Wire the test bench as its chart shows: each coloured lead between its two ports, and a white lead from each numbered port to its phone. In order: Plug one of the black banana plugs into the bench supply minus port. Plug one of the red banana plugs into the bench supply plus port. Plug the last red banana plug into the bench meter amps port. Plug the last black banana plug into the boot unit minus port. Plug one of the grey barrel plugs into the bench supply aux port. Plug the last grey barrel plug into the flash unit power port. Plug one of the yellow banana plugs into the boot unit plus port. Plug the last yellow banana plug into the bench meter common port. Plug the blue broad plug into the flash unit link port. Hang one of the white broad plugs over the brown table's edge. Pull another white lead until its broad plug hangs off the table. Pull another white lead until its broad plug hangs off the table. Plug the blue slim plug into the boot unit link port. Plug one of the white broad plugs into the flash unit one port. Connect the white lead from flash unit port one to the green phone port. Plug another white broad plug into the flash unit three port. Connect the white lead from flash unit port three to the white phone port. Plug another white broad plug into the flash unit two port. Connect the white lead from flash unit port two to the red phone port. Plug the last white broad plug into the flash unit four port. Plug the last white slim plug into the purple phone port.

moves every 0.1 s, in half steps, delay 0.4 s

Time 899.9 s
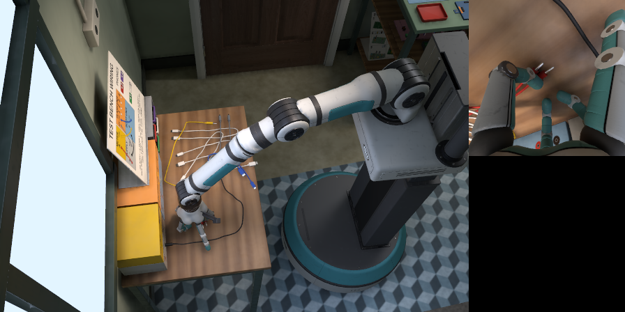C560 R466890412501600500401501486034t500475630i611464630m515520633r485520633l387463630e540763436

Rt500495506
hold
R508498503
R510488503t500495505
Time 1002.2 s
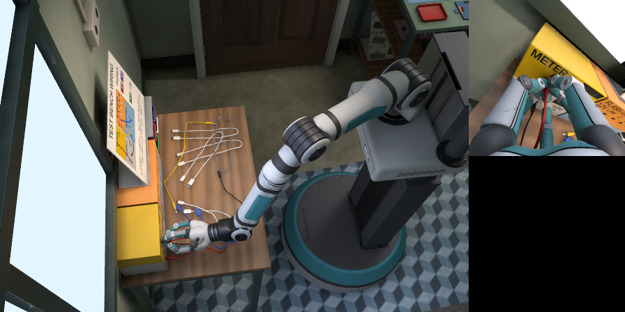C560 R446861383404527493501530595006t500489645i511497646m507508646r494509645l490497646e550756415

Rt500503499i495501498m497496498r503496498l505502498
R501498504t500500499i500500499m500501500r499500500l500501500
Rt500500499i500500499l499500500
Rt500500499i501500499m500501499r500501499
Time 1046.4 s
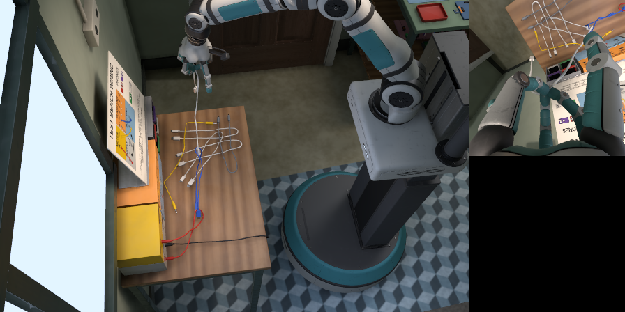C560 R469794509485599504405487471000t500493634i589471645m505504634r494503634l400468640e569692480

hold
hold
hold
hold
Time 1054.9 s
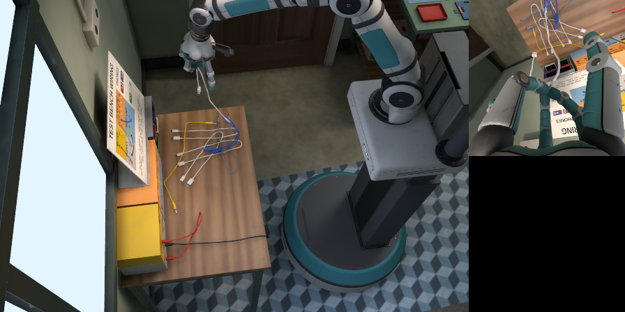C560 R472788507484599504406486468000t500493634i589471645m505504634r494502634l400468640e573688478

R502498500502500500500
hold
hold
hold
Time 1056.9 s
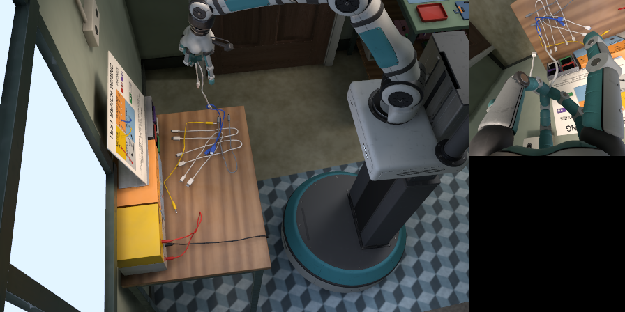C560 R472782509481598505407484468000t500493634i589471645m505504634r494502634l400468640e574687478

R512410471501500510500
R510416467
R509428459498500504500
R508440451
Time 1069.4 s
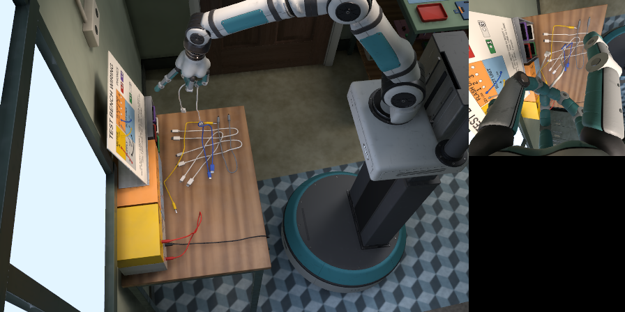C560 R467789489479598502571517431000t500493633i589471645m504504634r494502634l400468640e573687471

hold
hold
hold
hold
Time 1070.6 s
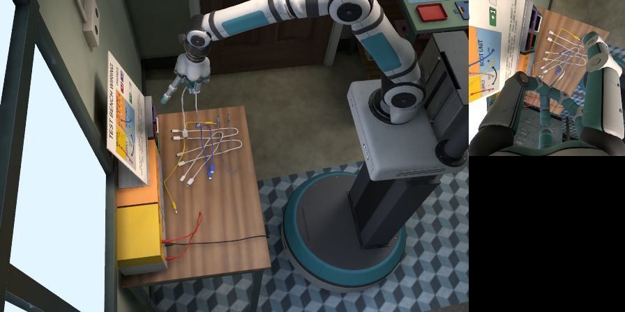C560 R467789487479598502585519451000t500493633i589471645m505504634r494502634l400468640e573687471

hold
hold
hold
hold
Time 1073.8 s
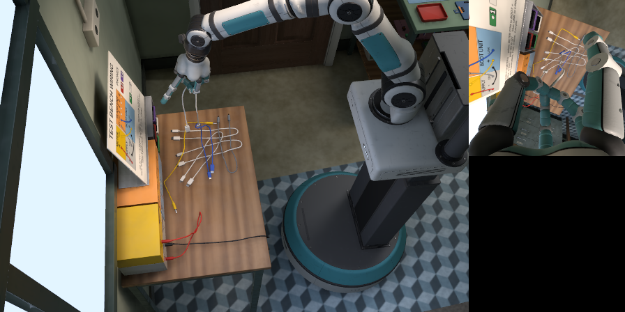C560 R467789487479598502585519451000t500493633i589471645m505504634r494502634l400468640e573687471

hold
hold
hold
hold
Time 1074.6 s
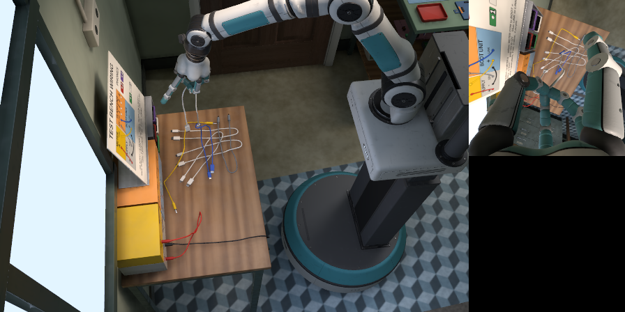C560 R467789487479598502585519451000t500493633i589471645m505504634r494502634l400468640e573687471

hold
hold
hold
hold
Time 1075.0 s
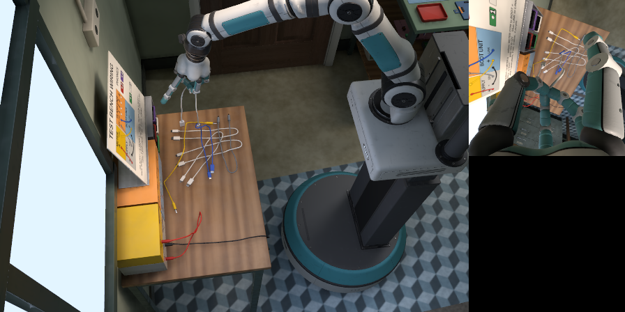C560 R467789487479598502585519451000t500493633i589471645m505504634r494502634l400468640e573687471

hold
hold
hold
hold
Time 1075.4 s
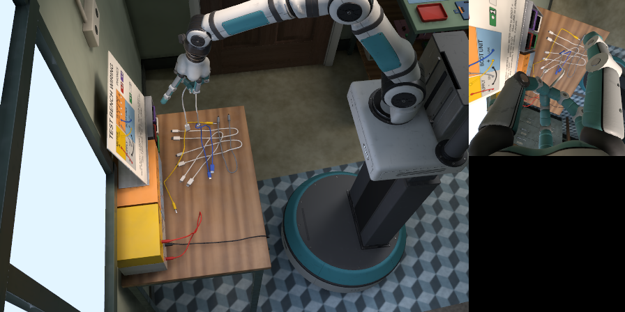C560 R467789487479598502585519451000t500493633i589471645m505504634r494502634l400468640e573687471

hold
hold
hold
hold
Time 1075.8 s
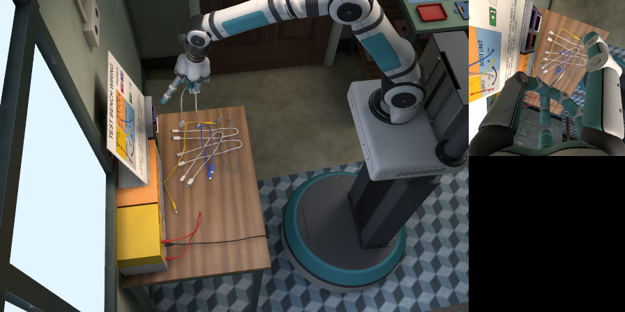C560 R467789487479598502585519451000t500493633i589471645m505504634r494502634l400468640e573687471

hold
hold
hold
hold
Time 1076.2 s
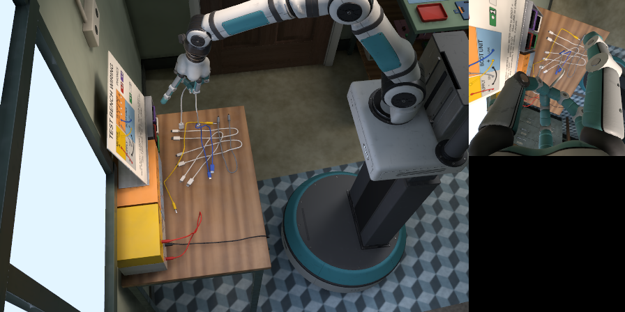C560 R467789487479598502585519451000t500493633i589471645m505504634r494502634l400468640e573687471

hold
hold
hold
hold
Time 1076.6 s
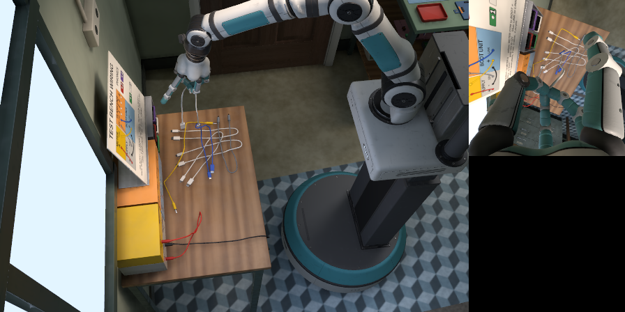C560 R467789487479598502585519451000t500493633i589471645m505504634r494502634l400468640e573687471

hold
hold
R504500502500502500500
R503504506498512500500
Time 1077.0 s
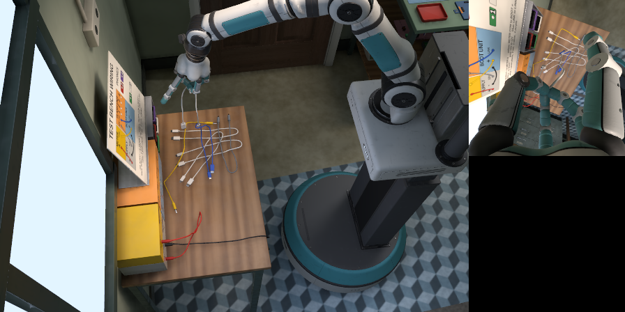C560 R467789487479598502585519451000t500493633i589471645m505504634r494502634l400468640e573687471

R504510513496526500500
R505518521490550497500
R506528529486572496500
R506536535484588498500
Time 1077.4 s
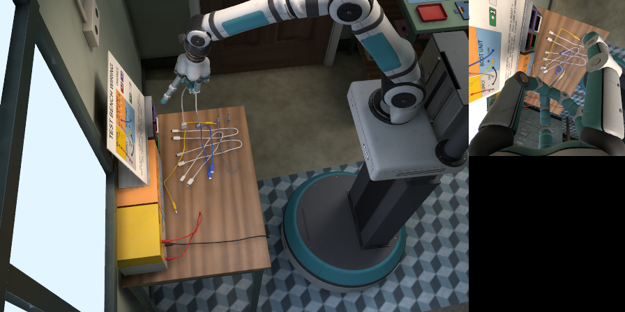C560 R467789488479598502584519449000t500493633i589471645m505504634r494502634l400468640e573687471

R508542535484596498500
R508544529486594498500
R507546523486592498500
R508548515486588498500
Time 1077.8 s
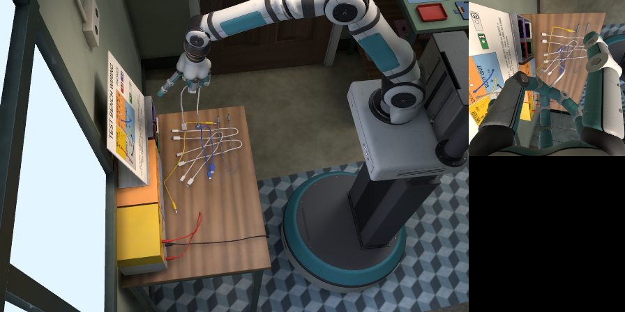C560 R468794492482598503562513422000t500493633i589471645m505504634r494502634l400468640e570689473

R509550511488584497500
R509550509490580497500
R512550503492574499500
R515552490492560497500
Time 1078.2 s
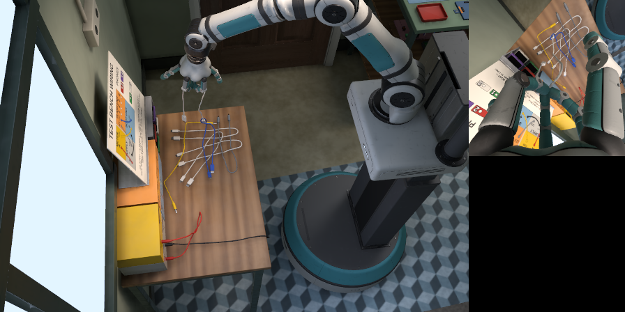C560 R469804498486599503496502400000t500493633i589471645m505504634r494502634l400468640e566693476

R521554474493546495500
R525554465497532496500
R529554457497520494500
R530554453497516494500
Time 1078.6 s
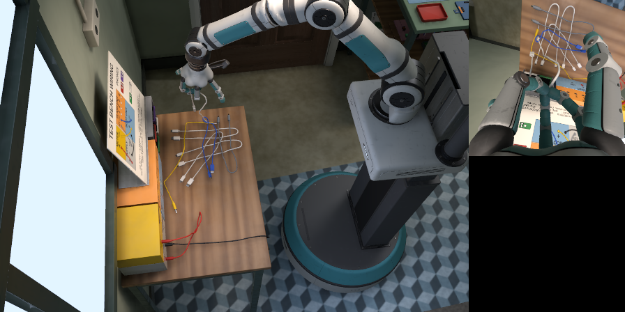C560 R471815500490599502440496420000t500493633i589471645m505504634r494502634l400468640e561698478

R528554453499516494500
R528552453499514496500
R528550453499512496500
R528552451499510496500
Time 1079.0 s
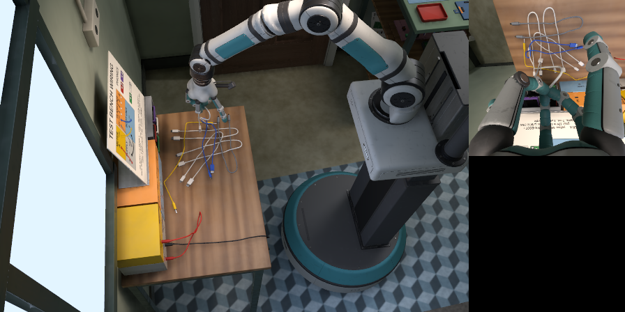C560 R476828493494600501421496439000t500493633i589471645m505504634r494502634l400468640e558701476

R529550449499508496500
R529548447498506498500
R527548447
R527548447500502500500
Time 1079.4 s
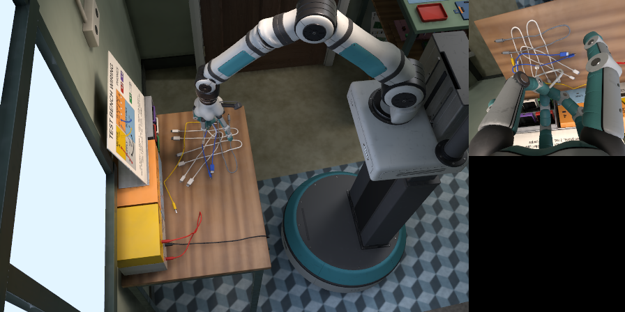C560 R483841481499600500414499449000t500493633i589471645m505504634r494502634l400468640e554706471

R525546447
R525544447
R527544445
R527542443
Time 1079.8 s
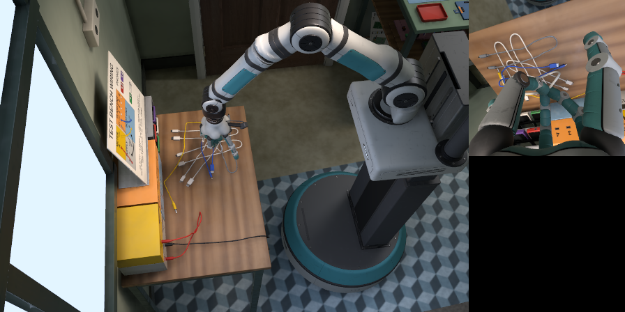C560 R488852469501600500412500453000t500493633i589471645m505504634r494502634l400468640e551710466

R527538443
R523528448
R520520454
R518516456
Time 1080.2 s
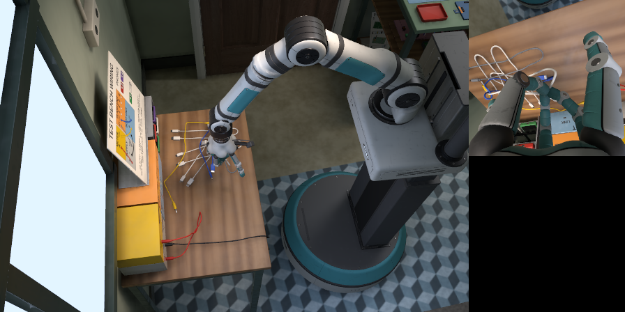C560 R493861459501600500412501453000t500493633i589471645m505504634r494502634l400468640e548713460

R518512456498498500500
R518510456
R518510456
R518508456
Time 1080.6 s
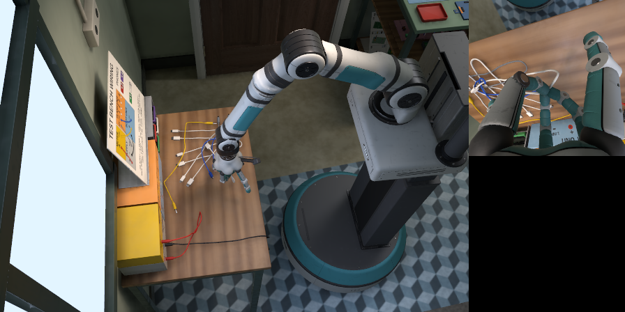C560 R498869446501600500412501453000t500493633i589471645m505504634r494502634l400468640e547717451

R518508456
R518506456
R518506456
R518506456
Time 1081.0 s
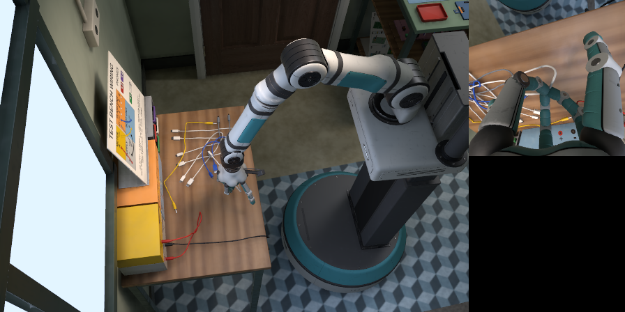C560 R502872436501600500412501452000t500493633i589471645m505504634r494502634l400468640e548718445

R516506456
R515506464
R512504471
R508502485
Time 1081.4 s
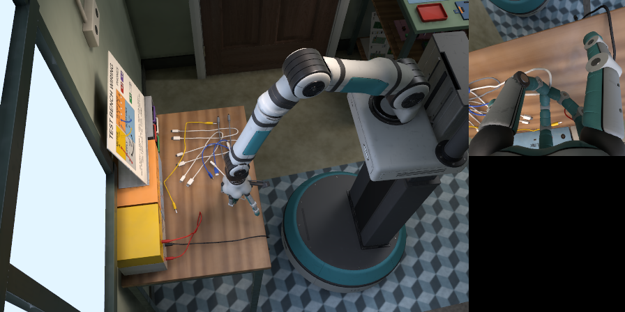C560 R505873427501600500412501452000t500493633i589471645m505504634r494502634l400468640e548719440

R504498497500500502500
R502498502
hold
hold
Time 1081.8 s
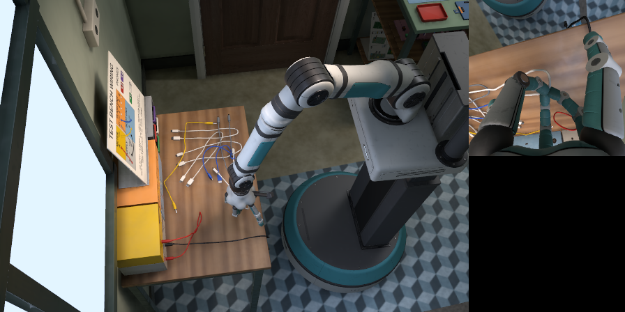C560 R508875418501600500412501452000t500493633i589471645m505504634r494502634l400468640e550720434

hold
hold
hold
hold
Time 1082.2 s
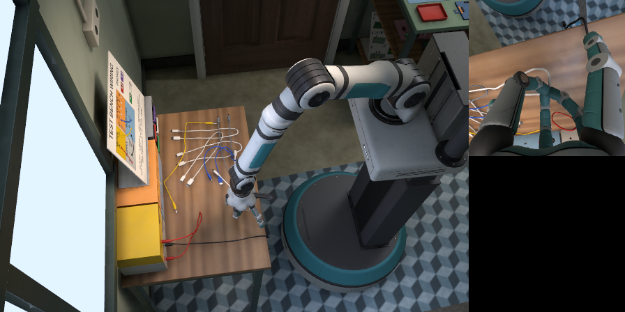C560 R508875418500600500412500452000t500493633i589471645m505504634r494502634l400468640e550720434

R501498504
hold
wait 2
R499486510
R496470520500502498500
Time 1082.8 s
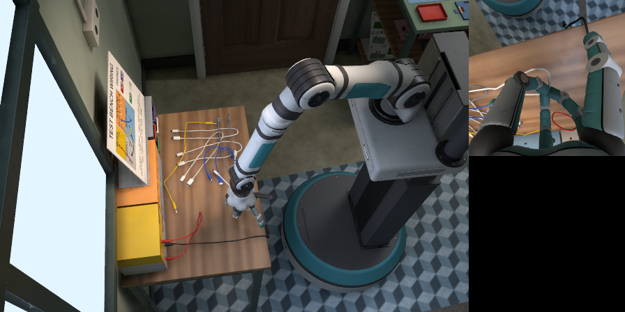C560 R508875418500600500412500452000t500493633i589471645m505504634r494502634l400468640e550720434

R491446537500504498500
R488426551500504498500
R485414559500506498500
R484412561500506500500
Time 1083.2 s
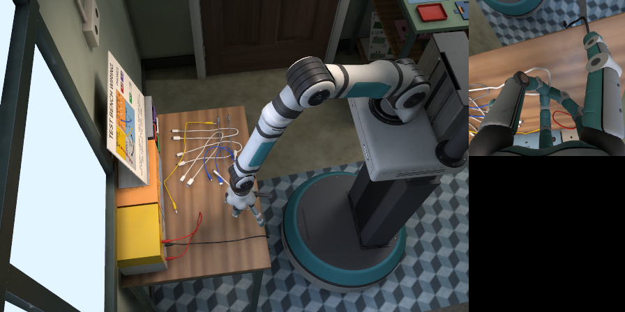C560 R508873419500600500412500452000t500493633i589471645m505504634r494502634l400468640e550720435

R484410561500506500500
R484410561500504500500
R484410561500504502500
R486412561501504504500
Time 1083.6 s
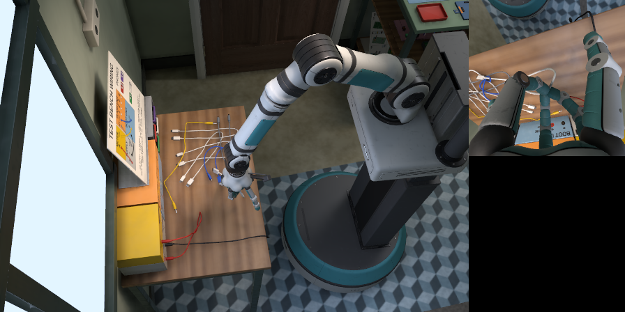C560 R505857430501600500410501456000t500493633i589471645m505504634r494502634l400468640e554709443

R487414559501504504500
R485416557500502504500
R487416555499502506500
R487416555501502508500
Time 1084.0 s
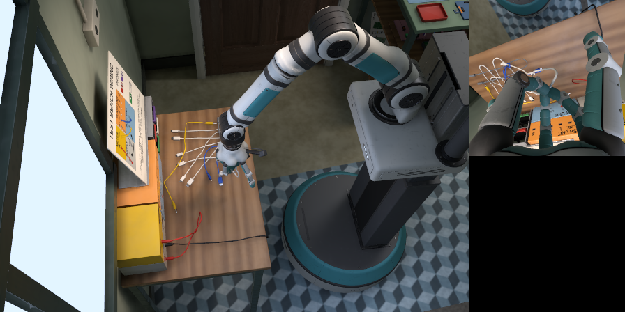C560 R501838443500600499409499459000t500493633i589471645m505504634r494502634l400468640e562696452

R487416555501500508500
R487416553501500508500
R487416553503500510500
R487416553503500510500
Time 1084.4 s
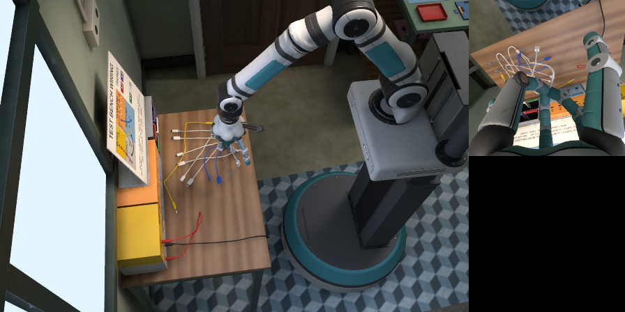C560 R497820455495600499408495461000t500493633i589471645m505504634r494502634l400468640e572687459

R488414549503500510500
R489412543503500510500
R490410535503500508500
R489408527501500508500
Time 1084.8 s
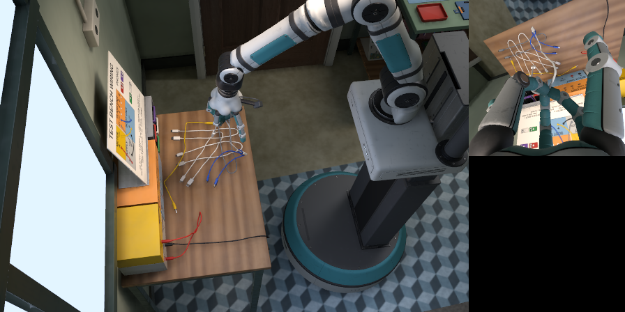C560 R493799468487599500409488461000t500493633i589471645m505504634r494502634l400468640e585679464

R490410517501500508500
R491410507501500508500
R494410497501500508500
R495410491501500506500
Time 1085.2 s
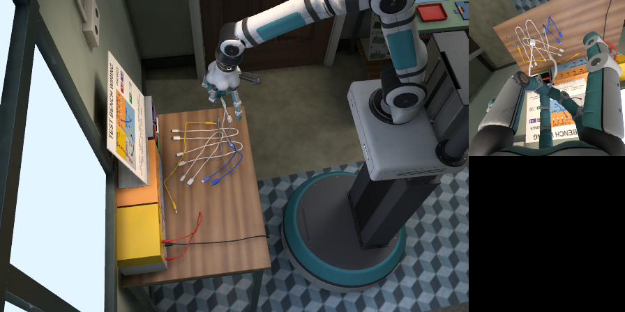C560 R490780475480598501410482460000t500493633i589471645m505504634r494502634l400468640e595675466

R495410489499500506500
R496412485499500506500
R501416476499500506500
R509426463497500506500
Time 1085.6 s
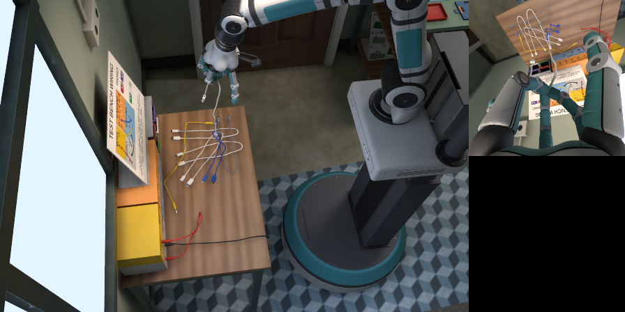C560 R488763475475597502411477460000t500493633i589471645m505504634r494502634l400468640e600673465

R521450444496500503500
R531474431496500501500
R536492424496500500500
R538498424494500499500
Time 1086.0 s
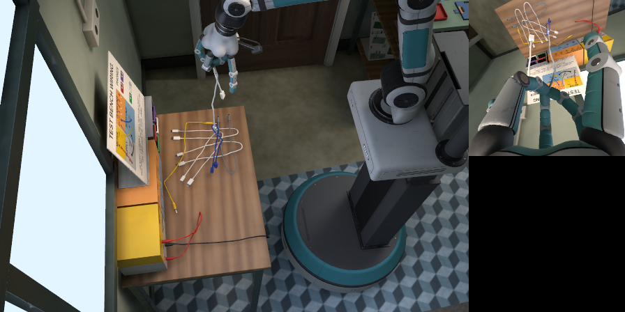C560 R487744471470596501412473460000t500493633i589471645m505504634r494502634l400468640e606671464

R538500424494500499500
R537500426494498499500
R537498426494498499500
R537498426494498499500
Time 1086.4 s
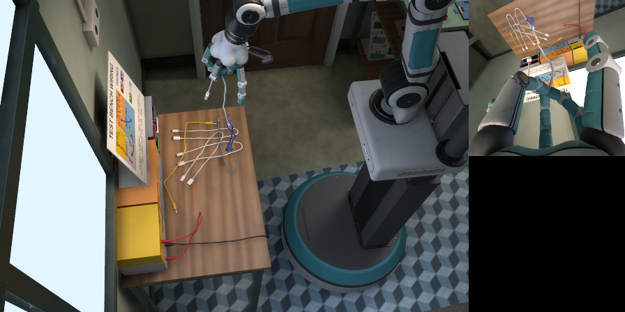C560 R494739455469595499412471461000t500493633i589471645m505504634r494502634l400468640e613670462

R535502432494498499500
R530506437494498499500
R525508447494498499500
R522512456
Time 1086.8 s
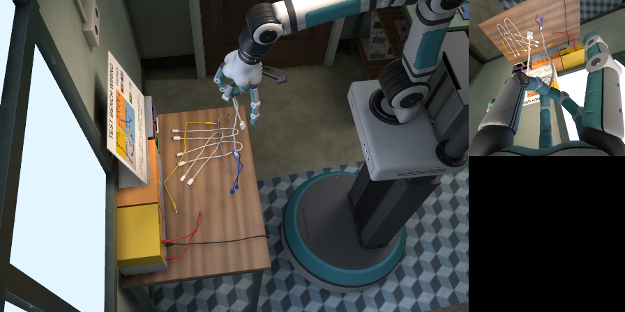C560 R502740438470595495413470462000t500493633i589471645m505504634r494502634l400468640e619670462

R521516462496498498500
R519518464496498498500
R516516470496500500500
R513512477496500500500
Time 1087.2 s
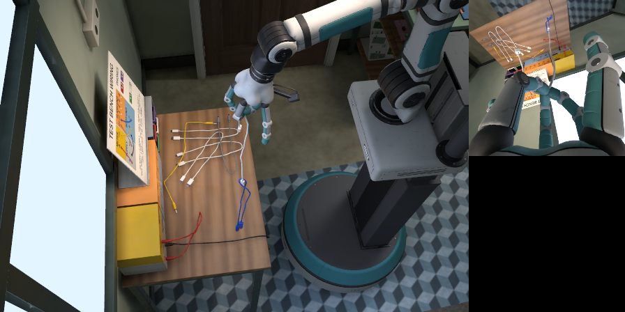C560 R508741424470595492413469462000t500493633i589471645m505504634r494502634l400468640e622669462

R509506489
hold
R502498502
hold
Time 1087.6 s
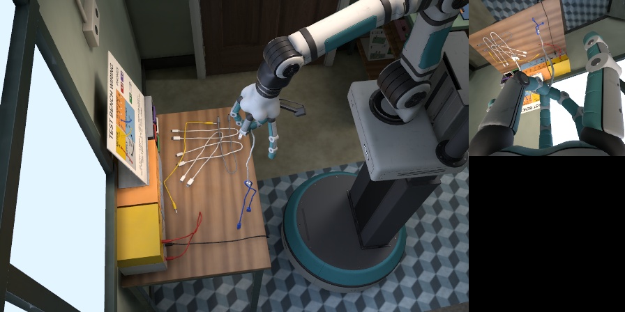C560 R511745416471595490413469462000t500493633i589471645m505504634r494502634l400468640e622669462

hold
hold
hold
hold
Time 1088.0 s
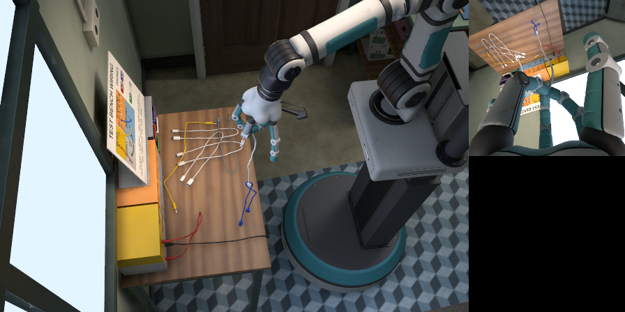C560 R512746415471595489413469462000t500493633i589471645m505504634r494502634l400468640e622669462

hold
hold
hold
hold
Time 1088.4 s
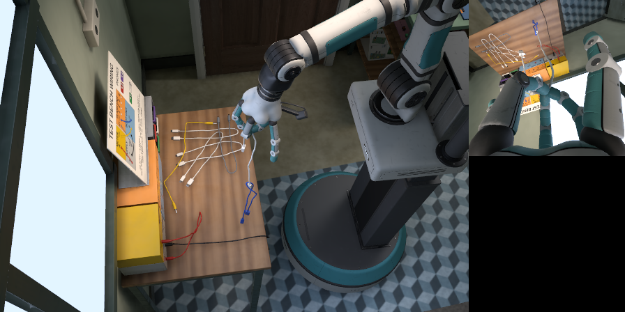C560 R512746415471595489413469462000t500493633i589471645m505504634r494502634l400468640e622669462

hold
hold
hold
hold
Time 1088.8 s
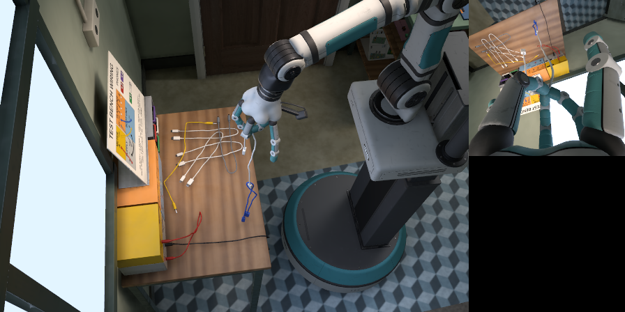C560 R512746415471595489413469462000t500493633i589471645m505504634r494502634l400468640e622669462

hold
hold
hold
hold
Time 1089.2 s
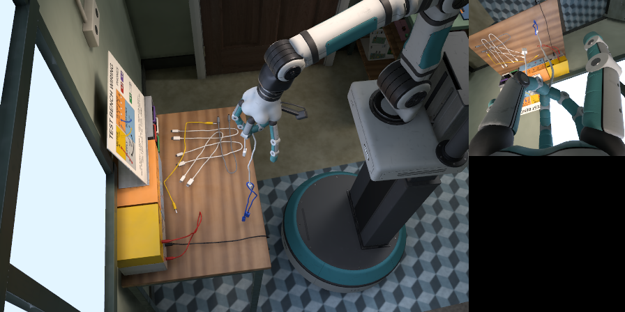C560 R512746415471595489413469462000t500493633i589471645m505504634r494502634l400468640e622669462

hold
hold
hold
hold
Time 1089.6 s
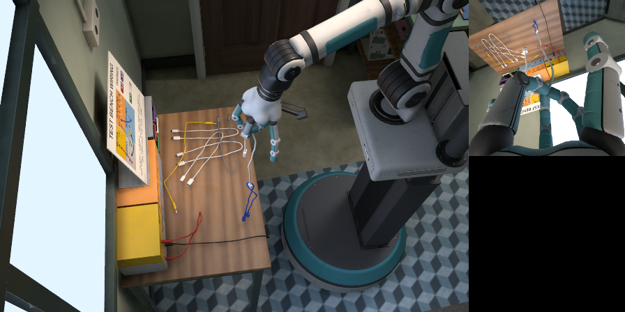C560 R512746415471595489413469462000t500493633i589471645m505504634r494502634l400468640e622669462

R501510504500500498500
R501526506
R499538508502500496500
R499542508502500496500
R497544510502500496500
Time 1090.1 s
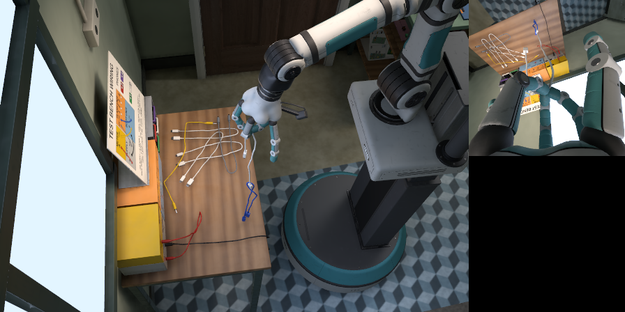C560 R512746415471595489413469462000t500493633i589471645m505504634r494502634l400468640e622669462

R496546514502500496500
R493550521502500496500
R491552527502500496500
R488552531502500496500
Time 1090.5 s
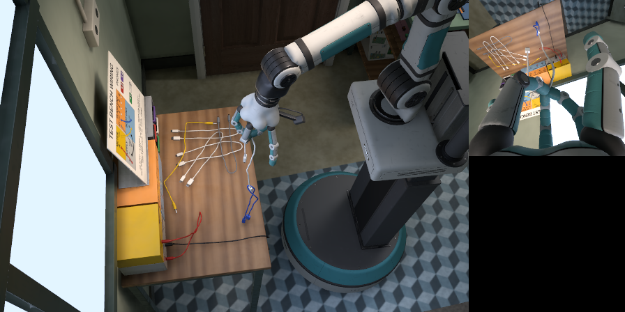C560 R512754416474596490412472462000t500493633i589471645m505504634r494502634l400468640e619670460

R486554534502502496500
R485552536502502496500
R483552538502504496500
R481552542502506496500
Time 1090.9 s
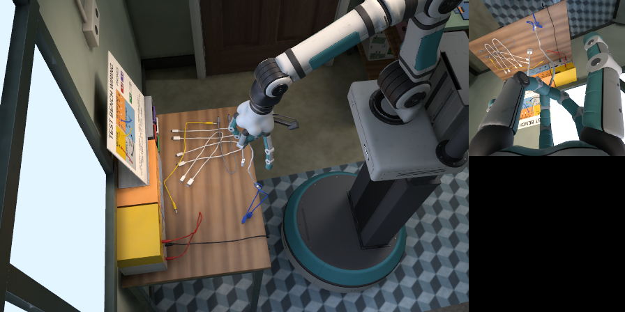C560 R510765420477597492411476461000t500493633i589471645m505504634r494502634l400468640e614670459

R478554548500508496500
R476554549500510496500
R475552551500512498500
R473552553500516498500
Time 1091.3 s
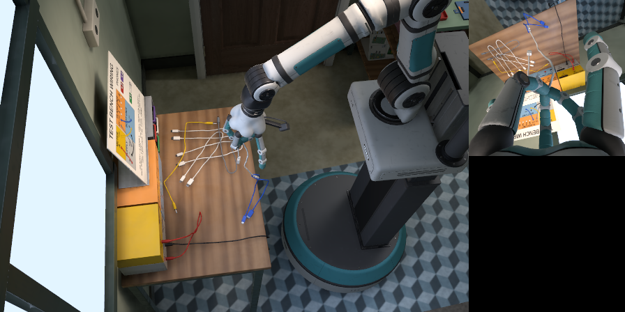C560 R505779428480598495409480463000t500493633i589471645m505504634r494502634l400468640e604672457

R475552553500522496500
R474552549499532496500
R474550545496542498500
R475550541494556497500
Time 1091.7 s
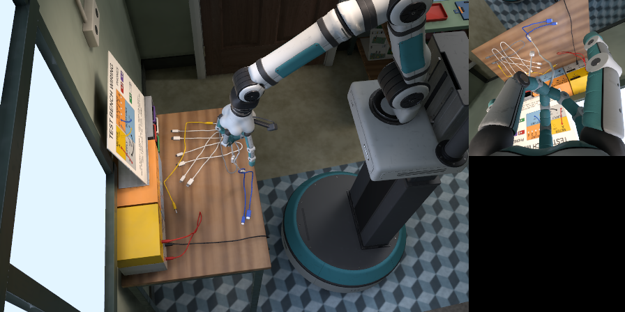C560 R499791438483598496406483470000t500493633i589471645m505504634r494502634l400468640e593675457

R473548537492568497500
R471548537490580497500
R471548535490590497500
R474546531490596497500
